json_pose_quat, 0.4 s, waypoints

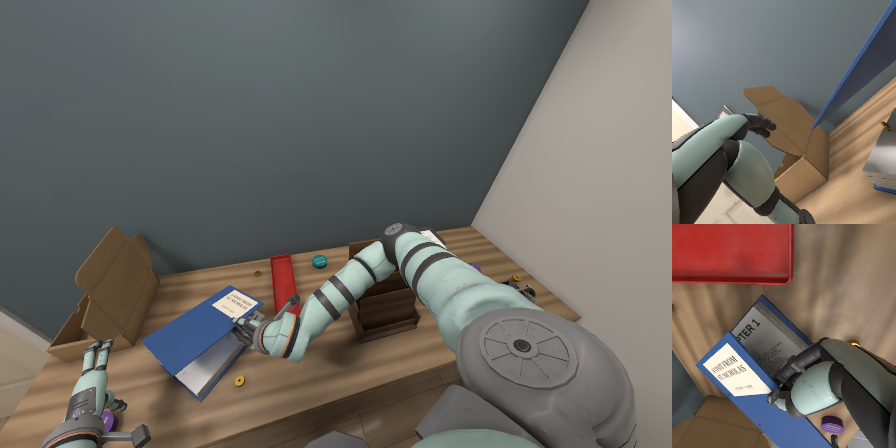R 468 -45 106, 90 43 -3, -10 14 -99, 0, tips 12 32 104, 19 43 105, 4 42 105. L 501 186 100, 64 -6 -77, -76 7 -64, 81, tips 13 25 95, 18 -104 95, 3 -104 96. Base. Camera 109 -52 645, 62 -49 -61, -59 -81 5
{"right": {"position": [0.468, -0.045, 0.106], "rotation": [0.618, -0.574, 0.432, -0.320], "gripper": 0.000, "thumb": [0.012, 0.032, 0.104], "index": [0.019, 0.043, 0.105], "middle": [0.004, 0.042, 0.105]}, "left": {"position": [0.501, 0.186, 0.100], "rotation": [0.231, -0.634, 0.694, -0.252], "gripper": 0.081, "thumb": [0.013, 0.025, 0.095], "index": [0.018, -0.104, 0.095], "middle": [0.003, -0.104, 0.096]}, "base": [0.000, 0.000, 0.000]}

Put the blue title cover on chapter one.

{"right": {"position": [0.468, -0.046, 0.095], "rotation": [0.618, -0.574, 0.431, -0.320], "thumb": [0.013, 0.051, 0.096], "index": [0.017, 0.035, 0.101], "middle": [0.004, 0.033, 0.099]}, "left": {"position": [0.502, 0.186, 0.100], "rotation": [0.232, -0.633, 0.694, -0.252], "thumb": [0.013, 0.026, 0.095], "index": [0.018, -0.103, 0.095]}, "base": [0.001, -0.001, 0.000]}
